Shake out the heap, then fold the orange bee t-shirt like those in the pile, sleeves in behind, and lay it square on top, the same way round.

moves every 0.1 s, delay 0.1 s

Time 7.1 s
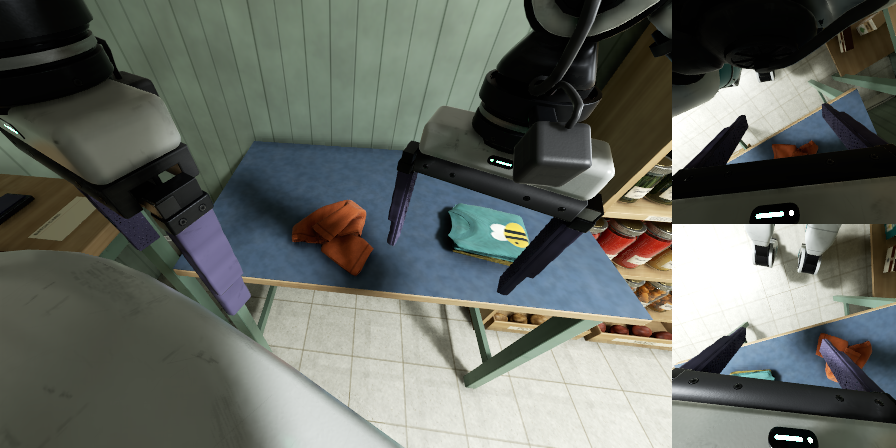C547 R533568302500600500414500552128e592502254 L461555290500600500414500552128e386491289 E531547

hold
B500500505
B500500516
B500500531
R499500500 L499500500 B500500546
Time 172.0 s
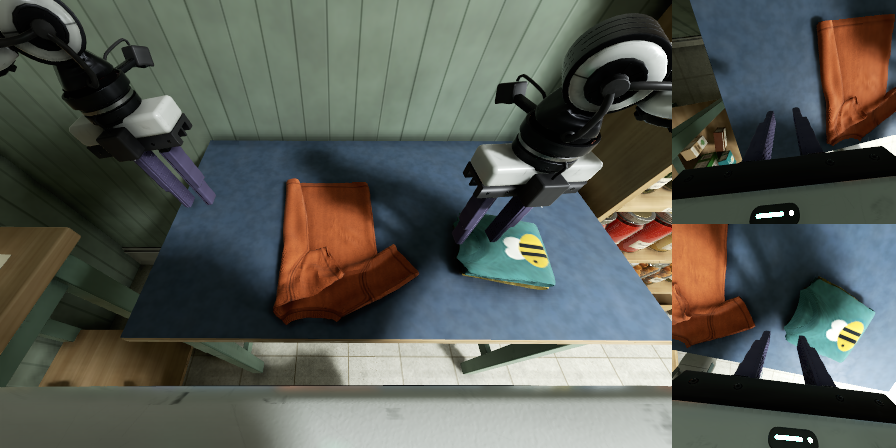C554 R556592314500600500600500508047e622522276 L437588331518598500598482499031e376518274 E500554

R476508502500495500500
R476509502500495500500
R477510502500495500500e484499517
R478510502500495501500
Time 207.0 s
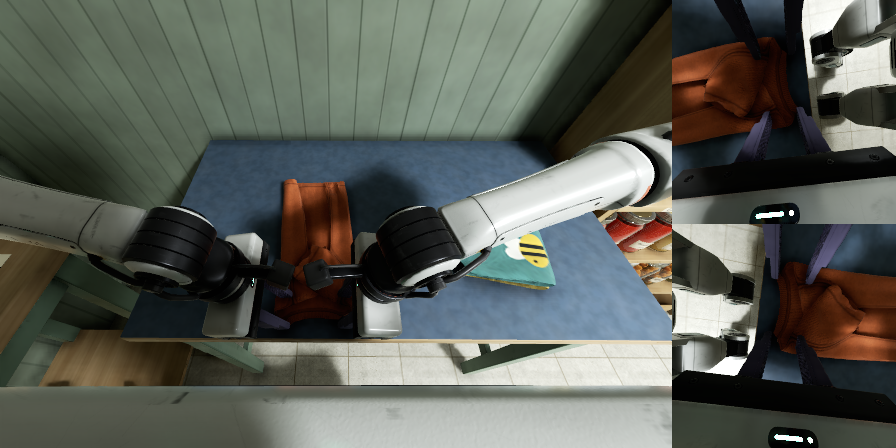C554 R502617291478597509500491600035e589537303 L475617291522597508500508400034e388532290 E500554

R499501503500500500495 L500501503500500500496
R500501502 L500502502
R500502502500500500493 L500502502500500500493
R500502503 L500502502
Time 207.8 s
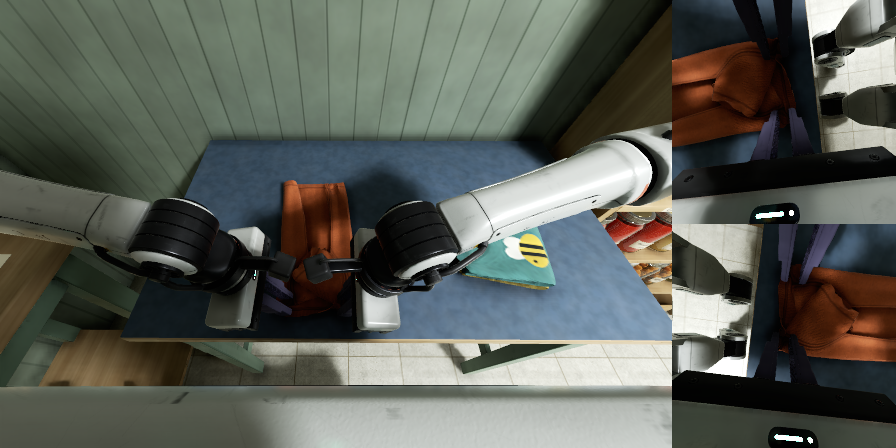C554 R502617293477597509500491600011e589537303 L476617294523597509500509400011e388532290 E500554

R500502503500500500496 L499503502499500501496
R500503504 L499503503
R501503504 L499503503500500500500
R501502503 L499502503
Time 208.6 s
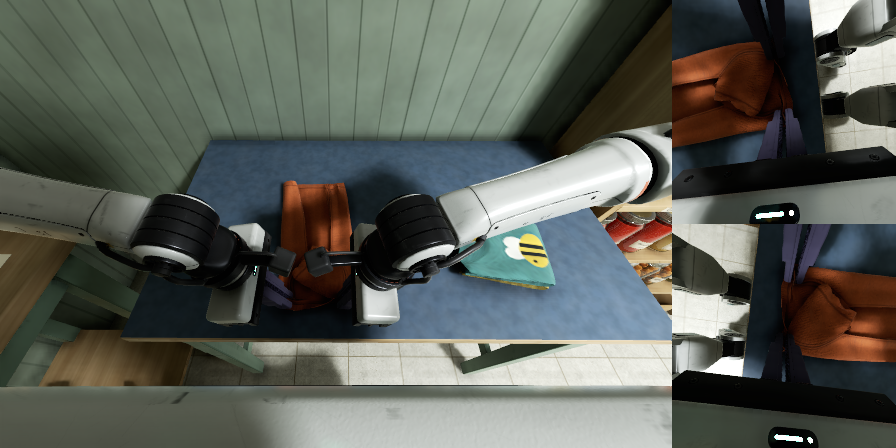C554 R502617295477597508500492600006e590537303 L476617295523597509500509400006e388532290 E500554

hold
R501502501 L499502501
hold
R500503501
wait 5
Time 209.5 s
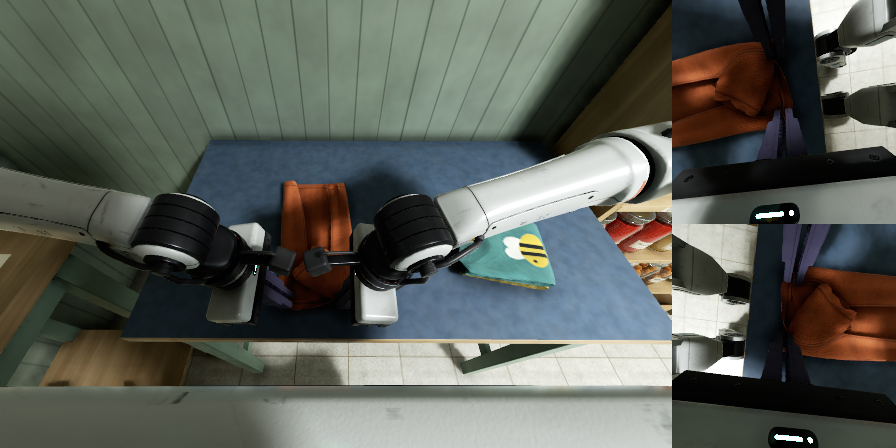C554 R502617295478597508501491600006e589537303 L476617295523597509500509400006e388532290 E500554

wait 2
R501501501
R501495502501499500500 L499495501
R500488503501499501500 L498488502500499500500
R499484504501499502500 L498483503501499499495
R499483504 L499482503501500498500
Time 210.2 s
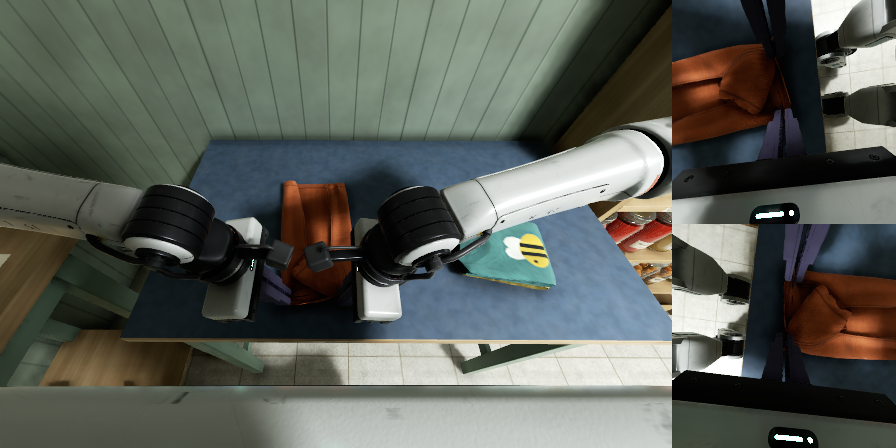C554 R502613296476597509500491600005e590535302 L475613296523597509500509400005e387530289 E500554

R499483505502500501500 L500483505501500498500
R499483507502500501500 L499484507502500499500
R499484508501500501500 L499484507502500499500
R499485509501499502500 L499484508501500499500
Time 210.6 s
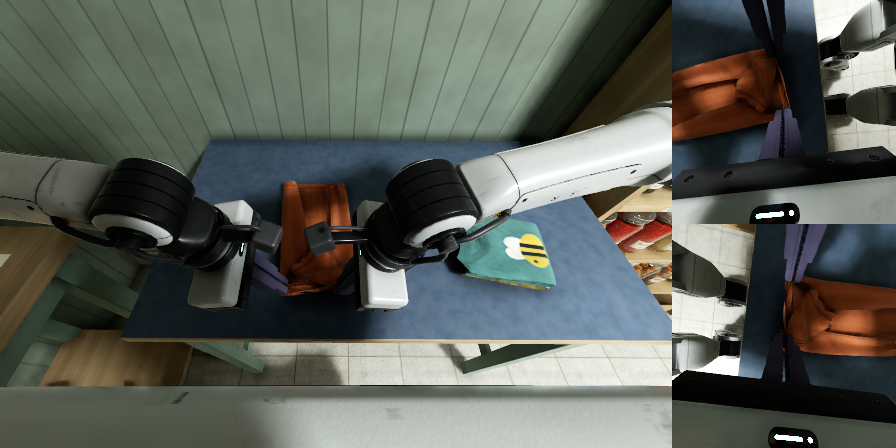C554 R501606298475596511499488599005e592531302 L475606298525596511501512401003e384527286 E500554

R499486510501499502500 L499486510501500499500
R499485511501500501500 L499486511501500499500
R499486512501500501500 L499487512500500498500
R499487513500499501500 L499487513e497493496
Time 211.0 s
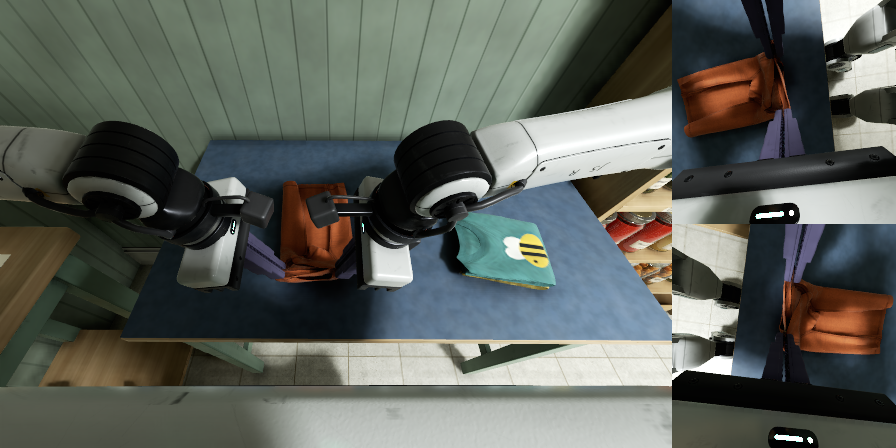C554 R501599303472595512499487599005e594528301 L474599302527596512501513401003e383524284 E500554

R500488514499499502500 L499488514499500499500e499492498
R500489515498500502500 L500489514498500499500
R499490516498500501500 L500489515498500498500
R499491516498500501500 L499490516
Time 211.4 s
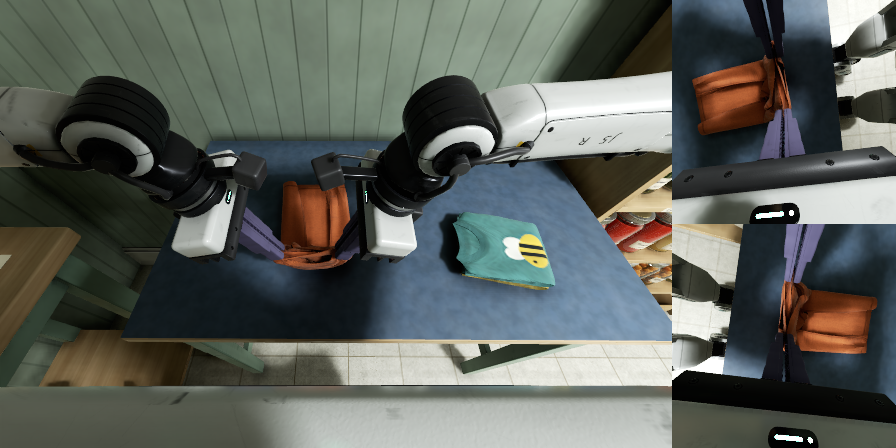C554 R501594309470595510499489599005e596526299 L474594309529595510501510401003e382522283 E500554

R499492517498500501500 L499492517498499499500
R499492518498499501500 L500493517
R499494518498499500500 L499494518498500500500
R499495518498500500500 L499494518498500499500
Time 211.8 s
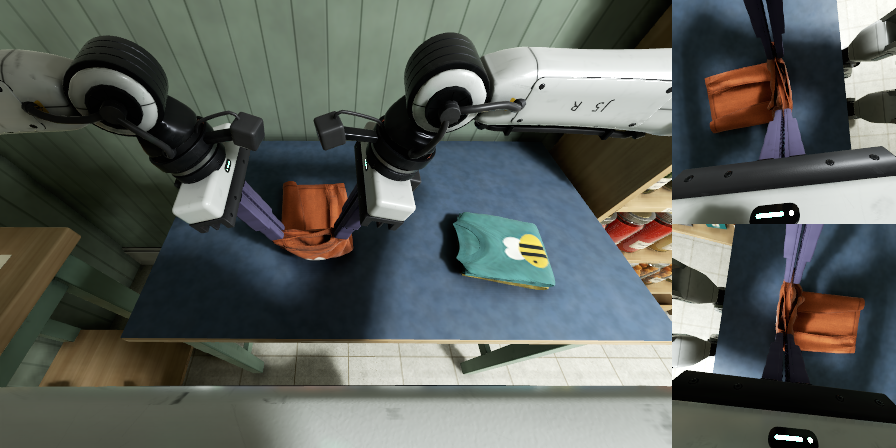C554 R500590317469595507498492600005e596526299 L474591316530595508502507400003e383521284 E500554

R499495519498500501500e495497502 L499495519498500499500
R500496520 L499497520
R500498520499500500500 L499498519498499500500
R499499519498500500500 L499498519
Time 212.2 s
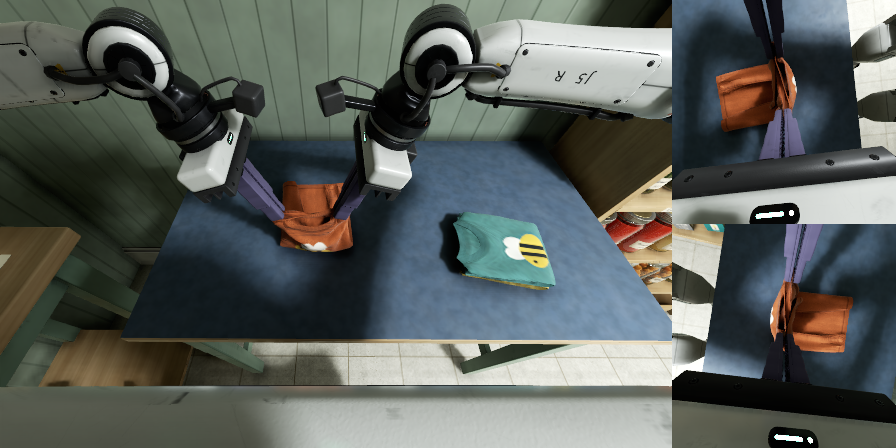C554 R500588325468595504498495600005e594525300 L473589325531595505502504400003e385521286 E500554

R499500520498500501500 L499500520498500499500
R499501520498500501500 L499501520498500499500
R499502520498499500500 L499502519498499500500e510499508
R499503519498499500500 L499503519499499500500
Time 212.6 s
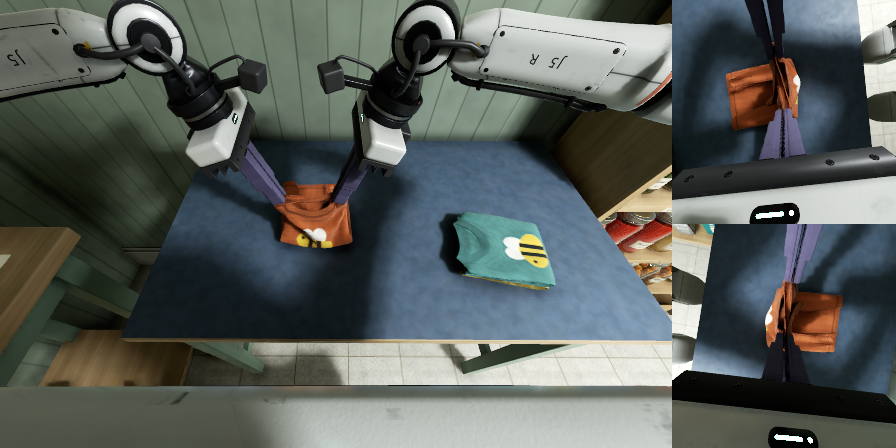C554 R499589334467595500497499600005e590527302 L473588333532595501503501400003e388523289 E500554

R499504519 L499504519499500499500
R500505519499500501500 L500506519498500499500
R499507518498500501500 L500507518498499500500
R499508518498500500500 L499508517498499500500
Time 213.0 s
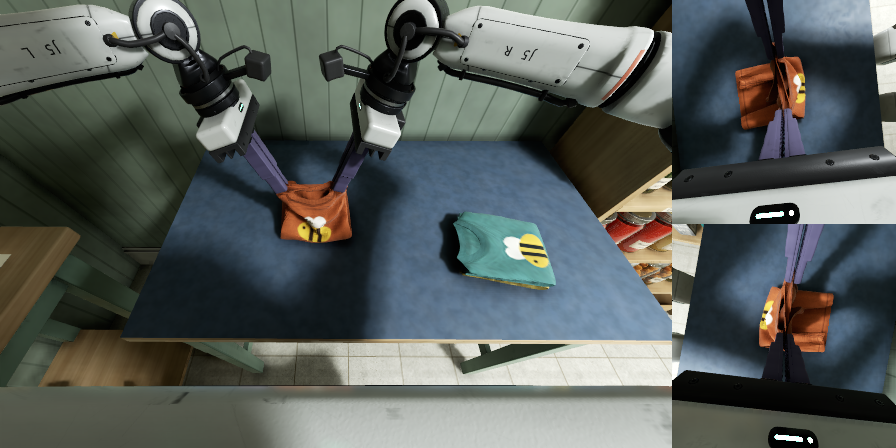C554 R499590342467594497496502600005e586529304 L473591342533594499503497400003e393523293 E500554

R499508517498500500500 L498508517
R499509517 L499509517498500499500
R500511516499500501500 L500510516
R500512515498500500500 L499512514498499500500
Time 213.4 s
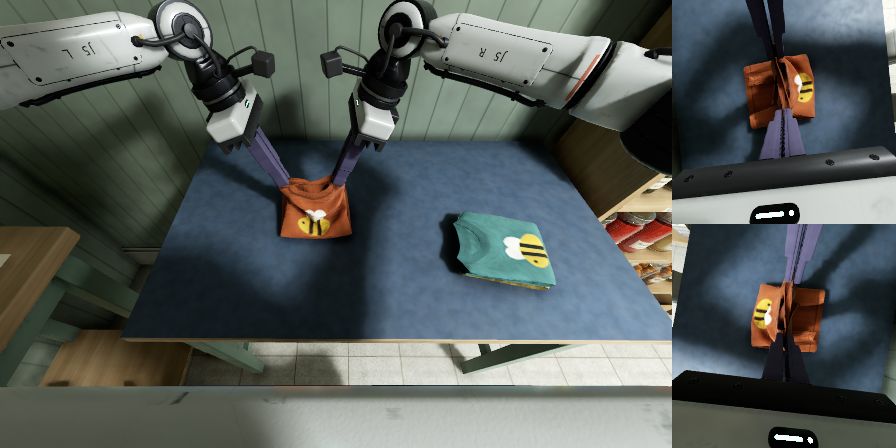C554 R499594350466594494496505600005e580532306 L472594349534594496503494400003e398526297 E500554

R499512514498500500500 L499513514498499500500
R498512514498500500500 L499513513498499499500
R499513513498500501500 L499513512
R500513510 L499513511499500500500
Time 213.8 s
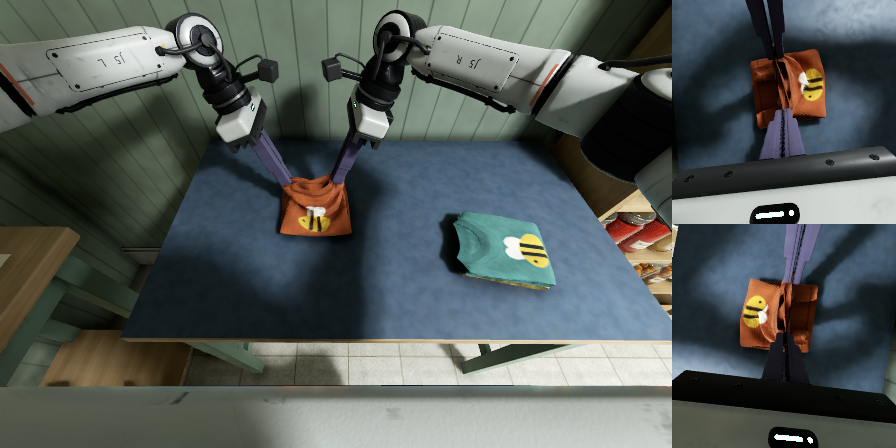C554 R498600356466593490496509600005e573535308 L472600355535593493505491401003e403530300 E500554

R500508506500500500500 L500508506499500500500
L500502502
hold
R500500500
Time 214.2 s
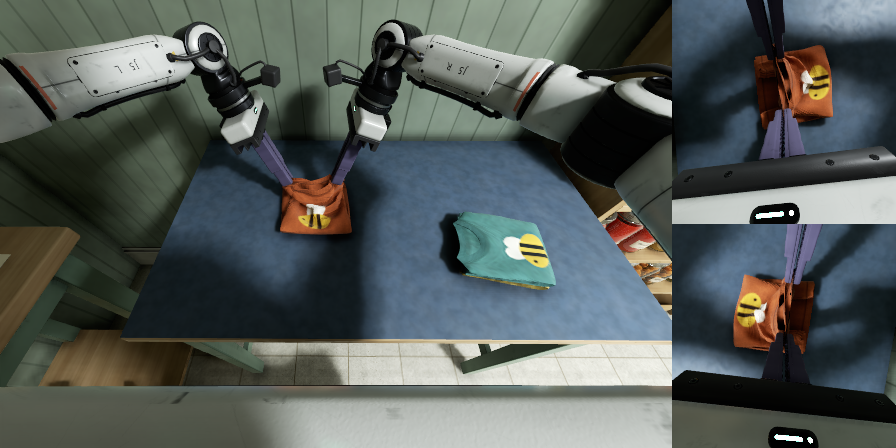C554 R498603358465593490496509599005e570537308 L472603357535593492504490401003e406532301 E500554

hold
L500500500499500500500
hold
R500500500499500500500
hold
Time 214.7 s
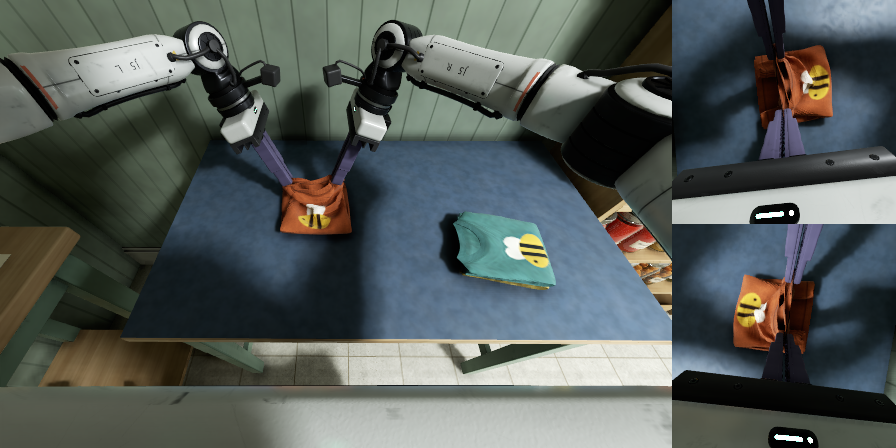C554 R498603359466593490496509599005e570537308 L472603357535593492504489401003e406532301 E500554

hold
hold
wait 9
R500502501 L499502501
R500504503 L499504502499500500500
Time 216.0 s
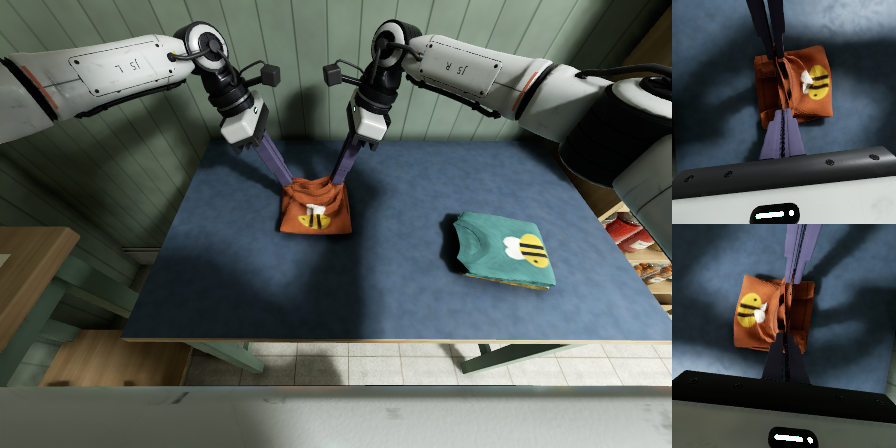C554 R498603359465593489496510599005e570537308 L471603357535593492504489401003e406532301 E500554

R500506505499500499500 L499506504
R500507506498500499500 L499507506499500500500
R499508505 L498508506
R500508505499500500500 L499508505499500501500
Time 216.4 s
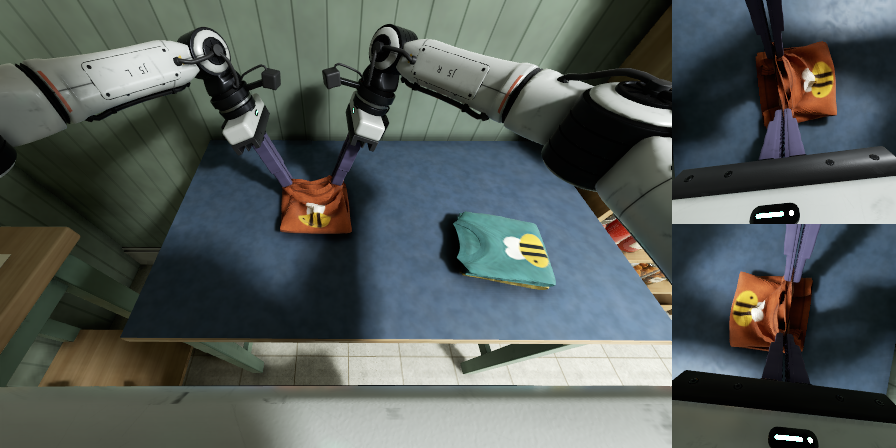C554 R498606361466593487496512599005e566538309 L471606359535593490504488401003e408534302 E500554

R501508504500500499500 L499508504
R501508503 L499508503500501501500
R501508503500501499500 L499508503500501501500
R501507503500501499500 L499507503
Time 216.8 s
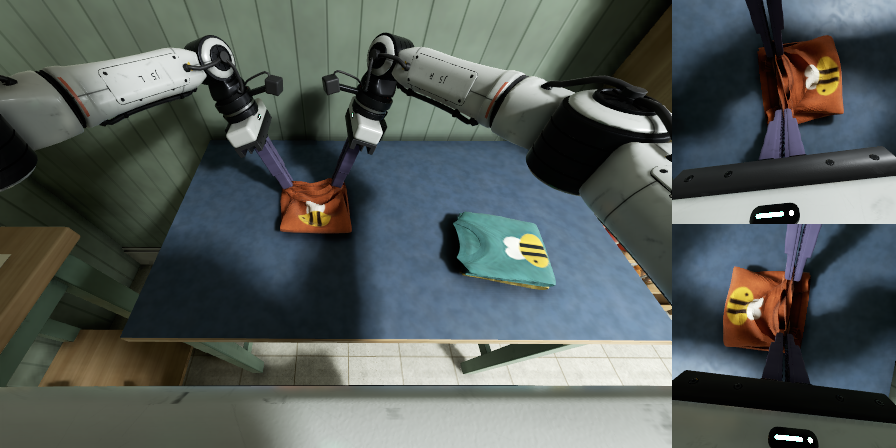C554 R498609362467593487496512599005e562540309 L470609361534593489504487401003e411536303 E500554

R501506502 L499506502500500501500
R500504501500500499500 L499504501
R500502501 L499502501
hold
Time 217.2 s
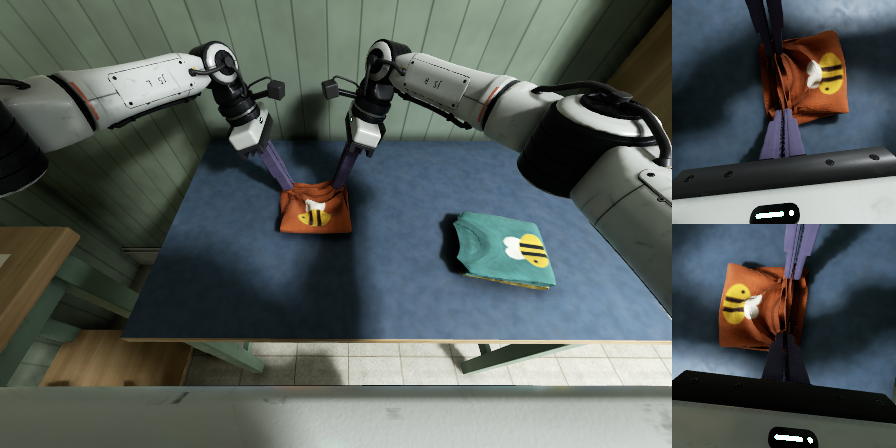C554 R498611363468594487497513599005e560541309 L470611362533594489504487401003e412537304 E500554

L500501500
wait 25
R500500501501500500500 L499500501501501500500
R500500501502500500500 L498500502
R500500502503500500500 L497500503502500501500
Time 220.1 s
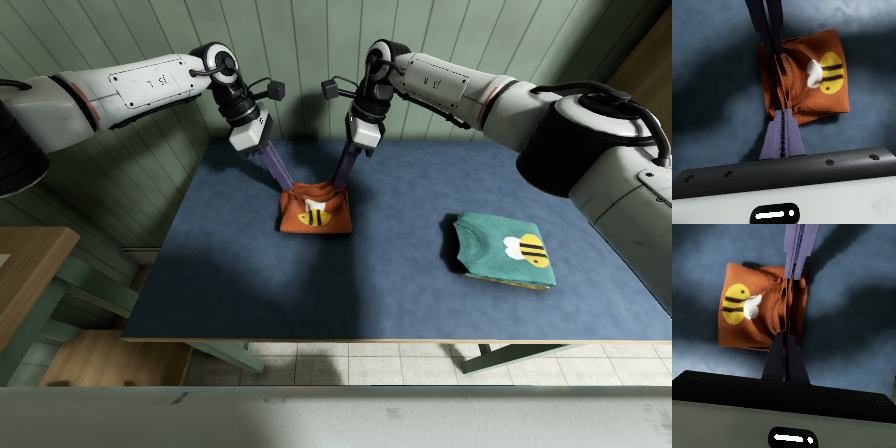C554 R498611363468594487497512599005e560541309 L470611362533594490503488401003e412537304 E500554

R499500502503500500505 L498500502503500501510
L499500501503500500507
R500500501501500500515 L499500500501500500517
R500500501501500500500 L499499501501500500500
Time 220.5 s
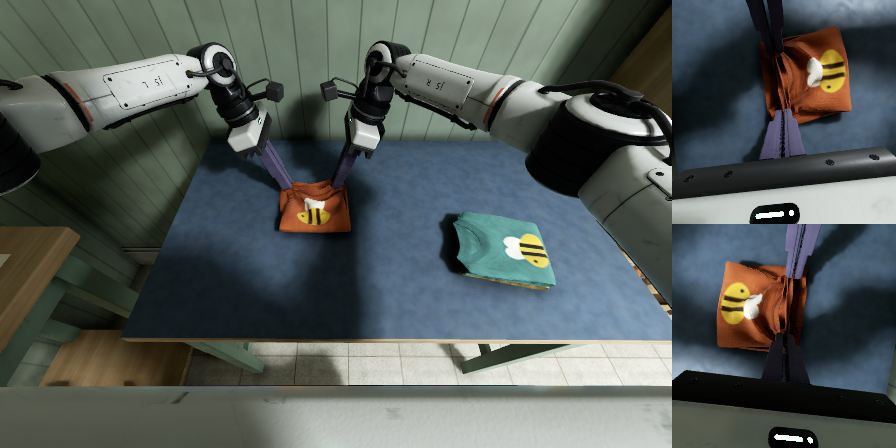C554 R498611364468594491497509600010e563541309 L469611363533594493503492400003e411537303 E500554

R500499500501500500500
R500499500502500501500 L500499501502500500500
R500500502502500501500 L501500502502500500500
R500500504503500500500 L501500503503500500500
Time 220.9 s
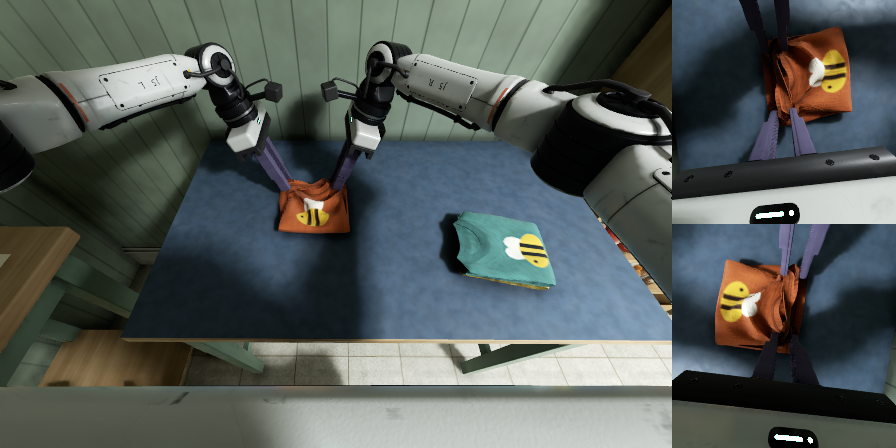C554 R498611364467594493497506600020e565541308 L469611363533594495503494400020e409536303 E500554

R499500505503500500500 L500501505503500500500
R500500507504500500500 L499500507504500500500
R500501509505500500500 L500500509504500500500
R500501510505500500500 L500500510505500500500
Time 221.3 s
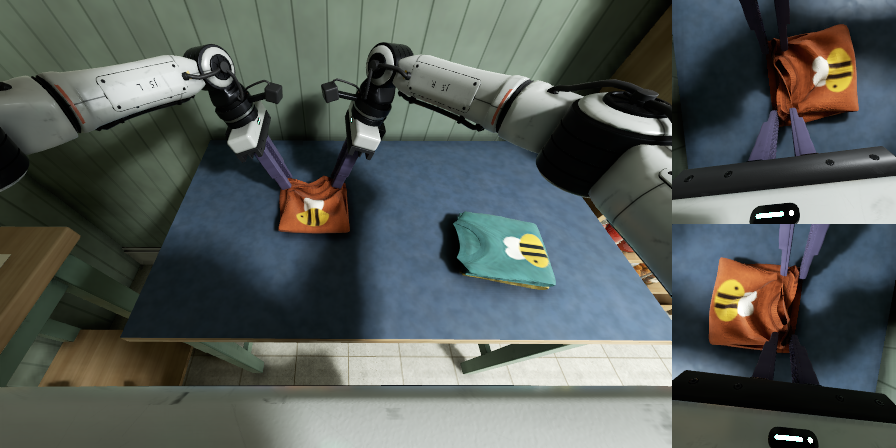C554 R498611366467594498497501600020e566540308 L469611365532595499503498400020e409536302 E500554

R500501511505500500500 L500501511505500500500
R500500511505500500500 L499501511505500500500
R500500511505500500500 L500501511505500500500
R500501511505500500500 L500501511505500500500
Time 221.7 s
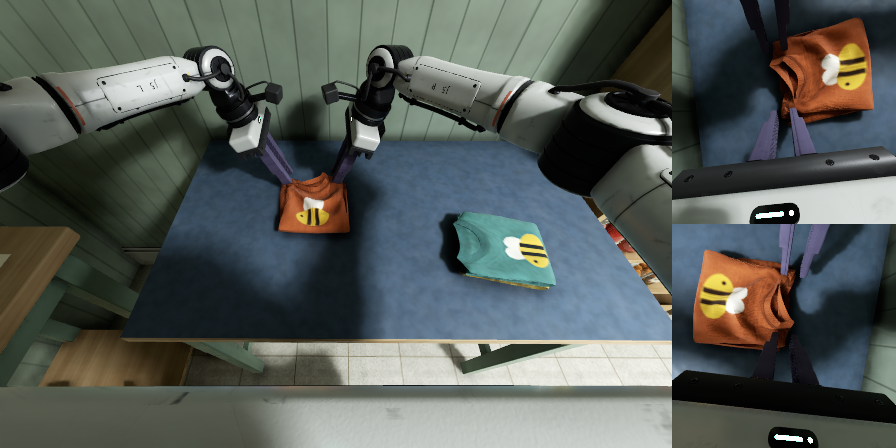C554 R498611371467594505497494600020e566540308 L469611370532594506503506400020e409536302 E500554

R500501511505500501500 L499501511505500501500
R500501509504500501500 L499501509505500501500
R501500508504500500500 L500500508504500500500e499496499
R501500506504500500500 L499500506504500500500
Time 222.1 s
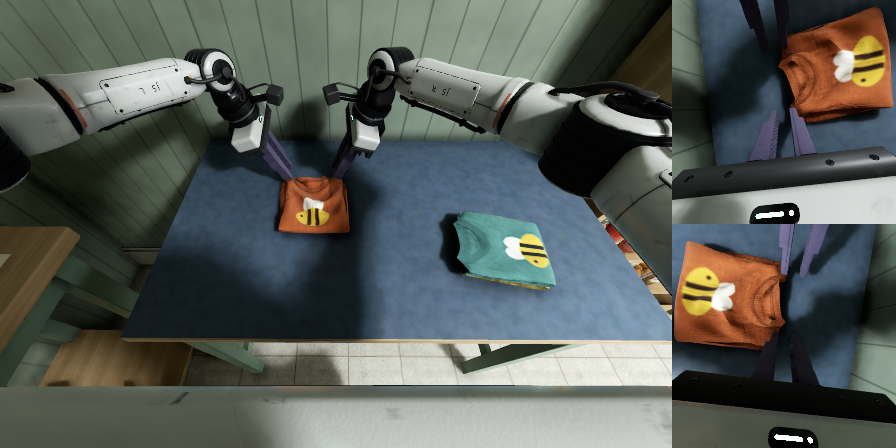C554 R498612376467594511497487599020e566541308 L469612375531594513503513401020e409537302 E500554

R501500504503500500500 L499499504503500500500
R501498501502500500500 L499497502502500500500
R501494500502500500500 L498494501502500500500
R503489500 L497489499
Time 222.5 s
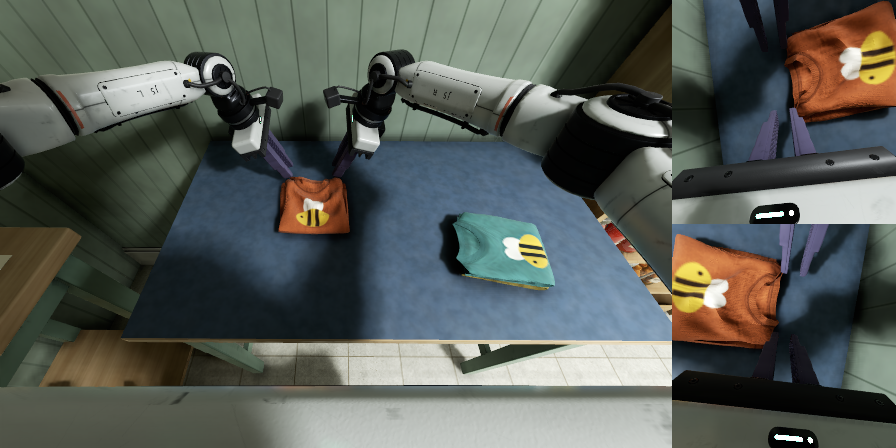C554 R499612377467593516497482598020e567541308 L468612376532593517503518402020e408536302 E500554

R504485499501500500500 L496485498501500500500
R505483499501500500500 L495483498501500500500
R505482499501500500500 L495482498501500500500
R505483498501500500500 L495484498
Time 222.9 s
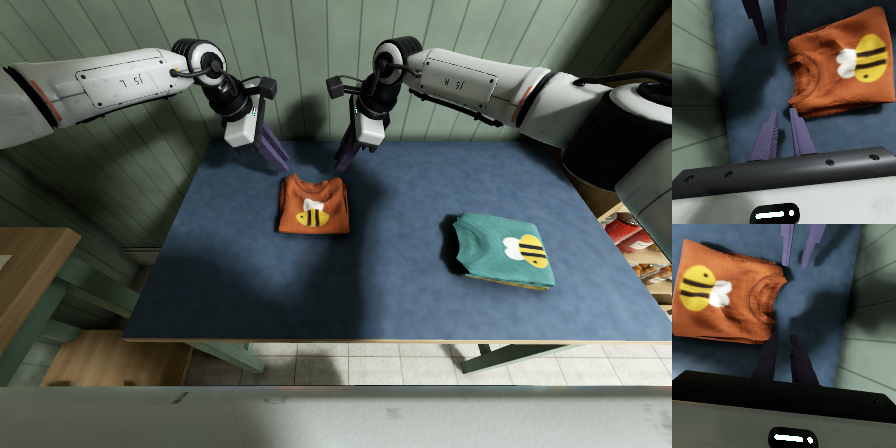C554 R500606377467593518497480598020e571538308 L466606376531593520503520402020e405533301 E500554

R506486497 L494486497
R507488494 L494488494
R509490490499500500503 L493490490500501500503
R511491484 L490491485499501500500
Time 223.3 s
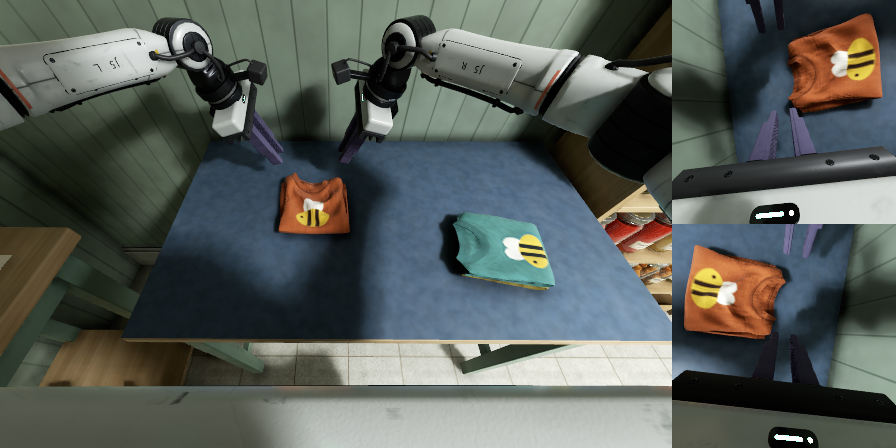C554 R503599376467592519497479598020e576534307 L464599374531593520503520402020e401530299 E500554

R513491479498501500505 L489491481498501500505
R515492476 L488491477498501500500
R515492474497501500500 L488492475498501500507
R515492472497501500500e525492489 L488493474497501500500
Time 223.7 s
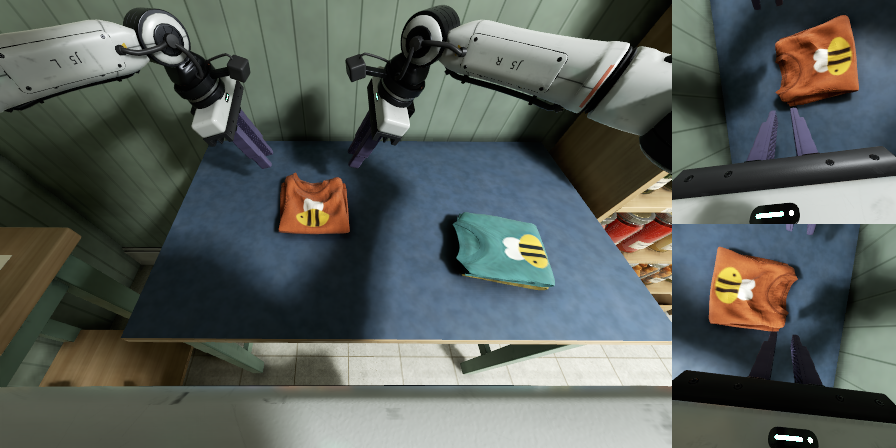C554 R509595367467593518498481598025e586532304 L459595366532593518501519402025e393527294 E500554

R514493473497501500504e524491488 L488494475497501500500
R513495475 L490494477498501500500
R511496479498500500500 L492495480498501500503
R508497485498500500500 L494497486498501500500
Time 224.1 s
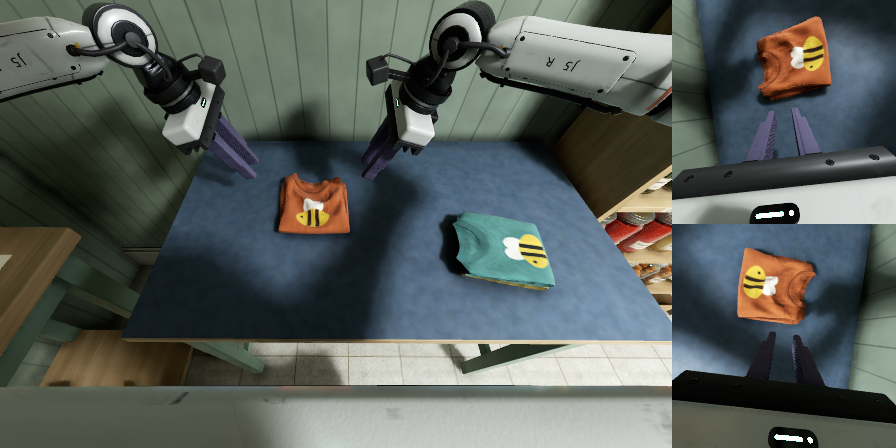C554 R515592355467593515500484599029e597528299 L454592355532594515500516401027e385526287 E500554

R505498491498500500500 L496499491
R502499495 L498499496
L499499499499500500500
hold
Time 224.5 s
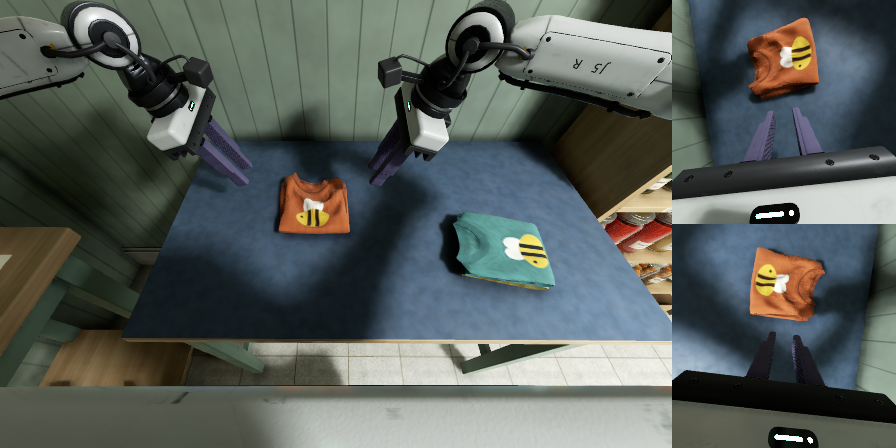C554 R518591351467593513500486599029e600528297 L452591351532594513499514401030e383526284 E500554

hold
R499500500499503500500 L499500499
R498500499498505500503 L498500497
R497501499498507500500 L496498495
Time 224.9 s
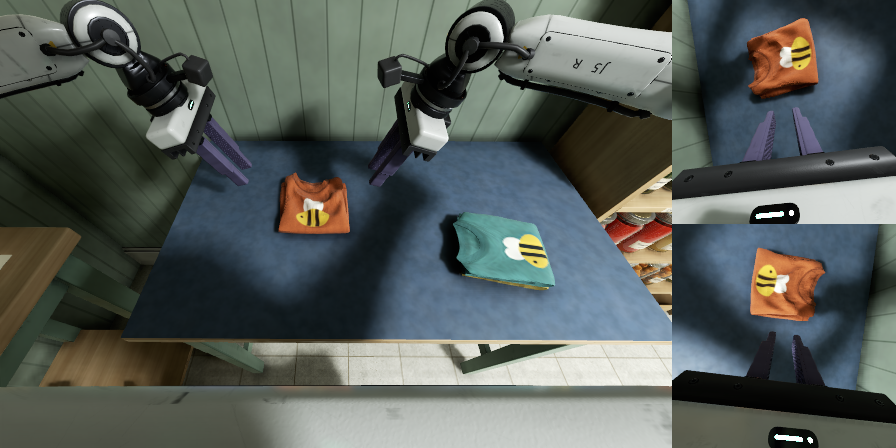C554 R517591350467594513502487599029e600528297 L452591351532594513499514401030e383526284 E500554

R496501498497510500500 L494497494499500500503
R495500497496513500500 L492496492
R494500497496515501500 L491496489498500501505
R494500497496516501500 L490495487
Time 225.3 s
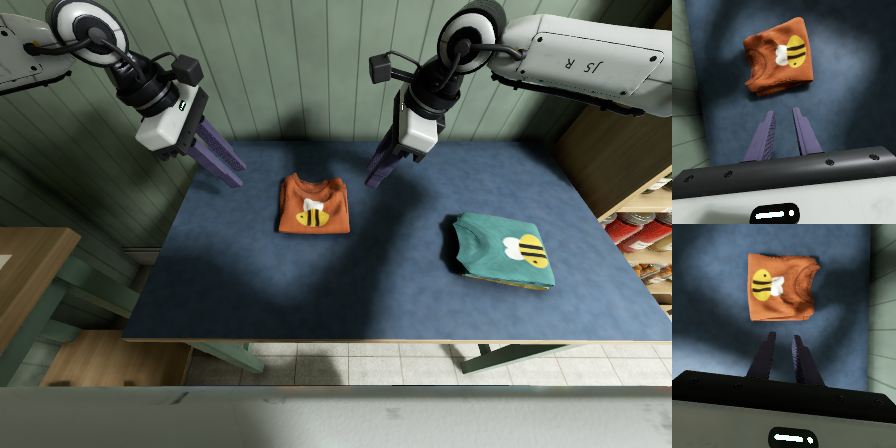C554 R516591350469594514517491598029e598527298 L450590348532594512499513401030e380525282 E500554

R494501497495516501504 L489494487498500501500
R494501496495515501500 L487494486498500501500e493495490
R495501496495516500500 L487494485498500501505e492494488
R495501497496516500500 L487493483497500501500
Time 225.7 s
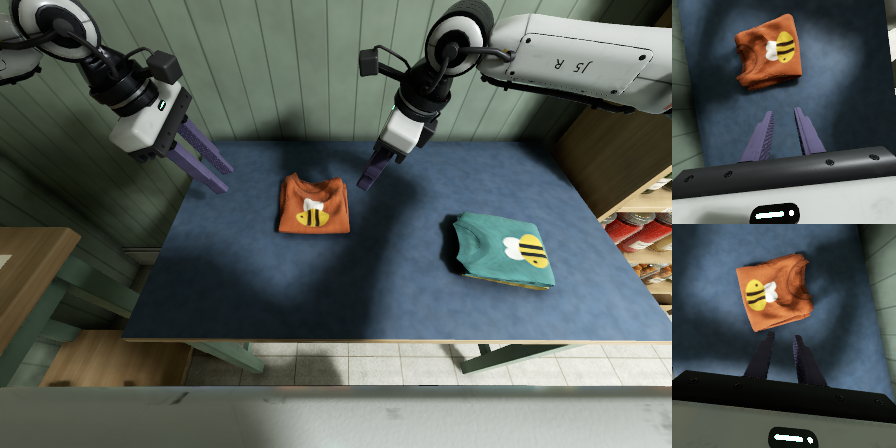C554 R513591348471595514540498592033e596526299 L445587342531595509499510401035e377524277 E500554

R494501497496516501500 L486493483497500501500
R494501497496516501500 L486494484498500501500
R494501497496516501503e493495503 L486493484498500501505
R493501496496516501500e492493503 L486493483497500501500
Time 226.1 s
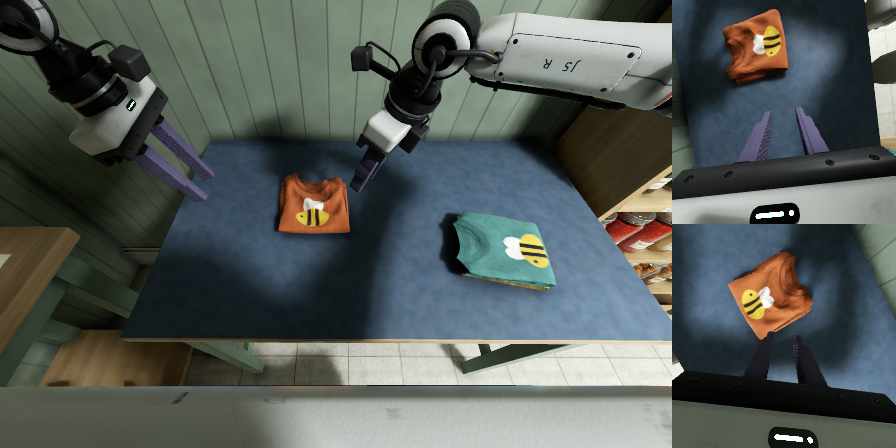C554 R511592347474595515561505579033e594525300 L439584335529595506499507400040e373523271 E500554

R494502496497516501504 L487494484497500501500
R494502497497516501500 L488494486498500501500
R494501497496516501500 L488494487498500501503
R494502497496516501500 L489495487498500501500
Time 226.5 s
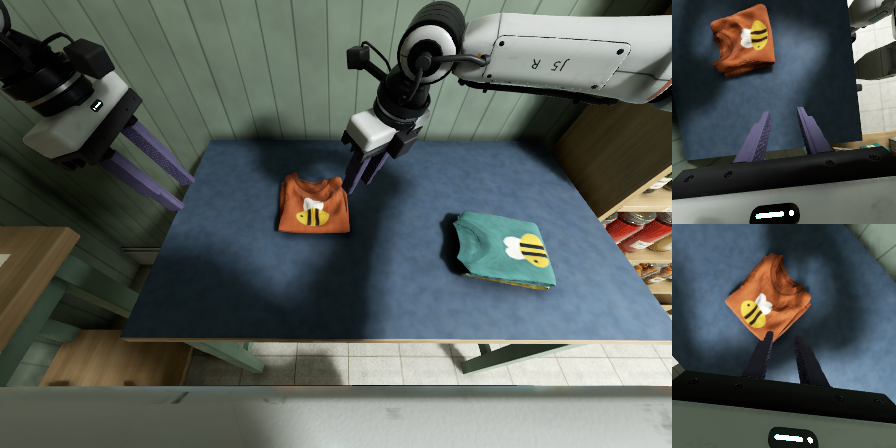C554 R508592345476596516579509561037e591523301 L433581328528596503499504400045e370523265 E500554

R494502497497516501500 L491496488498500501500
R494502496497516501500 L492496491498500501500
R494502496497516501503 L494496493
R495503497497516501500 L495498495499500501500
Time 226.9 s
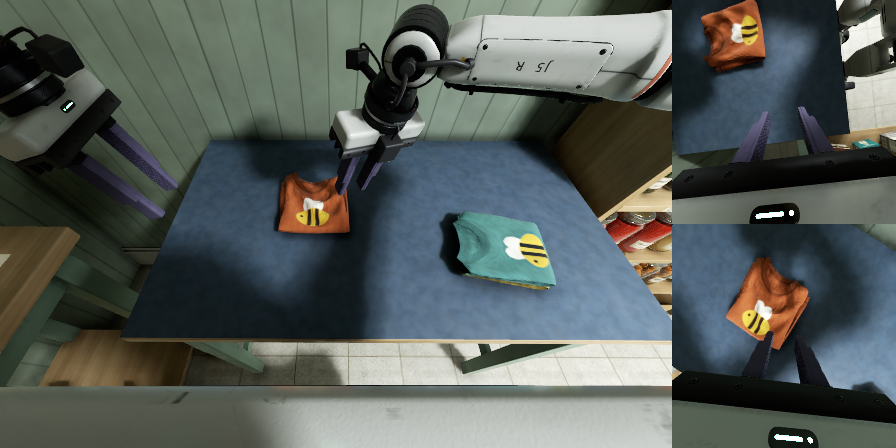C554 R505593344479596516591513539037e588522303 L429579323527596501499501400048e368523261 E500554

R494502497497516501500 L497499496
R494502497497516501500
R494503497497516501500
R494503497498516501500
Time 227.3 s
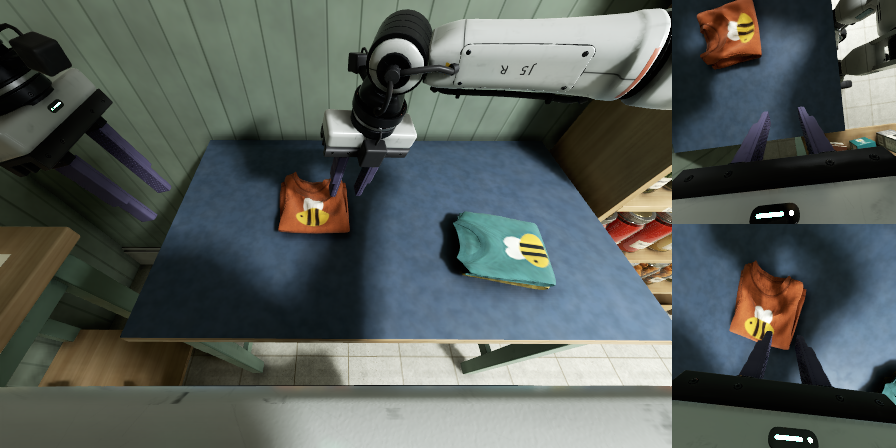C554 R502594342482597517598516515040e585522304 L427578321526597500499500400048e367523260 E500554

R494503497498516501500
R494503496498516501500
R494504496498517501503
R494504497498517501500
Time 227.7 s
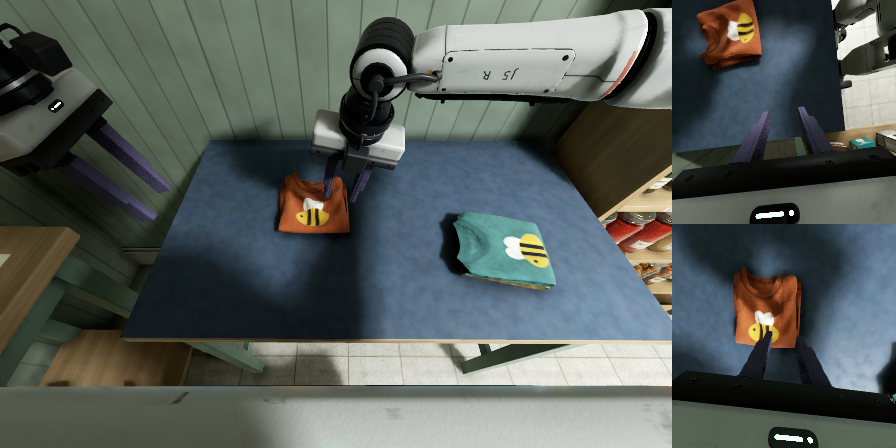C554 R500596341484597517598518489040e581521305 L427578321526597500499500400048e367523260 E500554

R494503497498516502500
R495503497498516502500
R494504496498516501500
R494504496498516501500
